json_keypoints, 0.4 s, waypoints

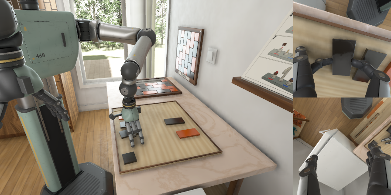R 469 -291 290, 0 0 -100, 0 100 0, 126, tips 0 -75 145, 23 74 147, 0 74 147, -23 74 147. L 460 97 14, 0 0 -100, -82 58 0, 44, tips 0 32 130, 23 -94 137, 0 -30 132, -23 -93 137. Base. Camera 860 -426 520, -46 77 -44, 86 51 0
{"right": {"points": [469.2, -291.3, 409.8, 469.0, -364.3, 289.8, 469.1, -218.2, 289.9], "thumb": [0.0, -75.3, 145.1], "index": [23.0, 73.6, 146.7], "middle": [0.0, 73.6, 146.7], "ring": [-23.0, 73.6, 146.7]}, "left": {"points": [460.5, 96.5, 133.7, 434.4, 115.3, 13.8, 486.5, 78.5, 13.6], "thumb": [0.0, 31.9, 129.8], "index": [23.0, -94.0, 136.5], "middle": [0.0, -29.6, 131.7], "ring": [-23.0, -93.3, 136.8]}, "base": [0.0, 0.0, 0.000]}

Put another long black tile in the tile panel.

{"right": {"points": [469.4, -291.2, 409.8, 469.1, -364.2, 289.7, 469.2, -218.1, 289.8]}, "left": {"points": [460.4, 97.4, 147.3, 440.8, 111.6, 27.4, 479.6, 84.3, 27.2], "thumb": [0.0, 25.9, 127.8], "index": [23.0, -96.3, 134.5], "middle": [0.0, -22.6, 128.7], "ring": [-23.0, -92.3, 136.8]}, "base": [-0.2, 0.2, 0.000]}
